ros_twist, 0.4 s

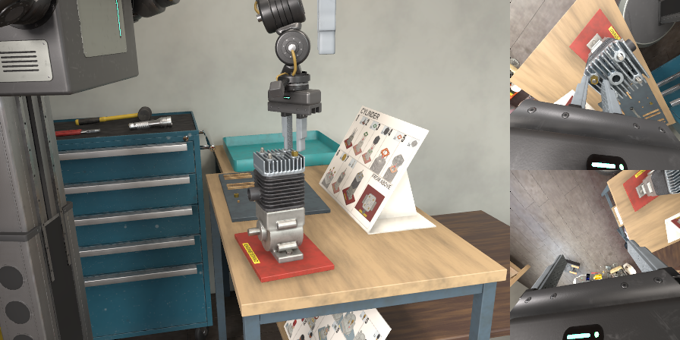R 586 -294 497, 0 0 -100, 0 100 0, 110. L 528 23 274, 0 0 -100, -82 57 0, 23. Base. Camera 567 -980 518, -12 95 -29, 99 12 -4

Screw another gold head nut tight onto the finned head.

right_twist: {linear: {x: 0.000, y: 0.000, z: 0.000}, angular: {x: 0.00, y: 0.00, z: 0.00}}
right_gripper: {position: 0.110}
left_twist: {linear: {x: -0.053, y: 0.103, z: 0.084}, angular: {x: 0.00, y: -0.01, z: 0.65}}
left_gripper: {position: 0.023}
cmd_vel: {linear: {x: 0.000, y: 0.000}, angular: {z: 0.000}}
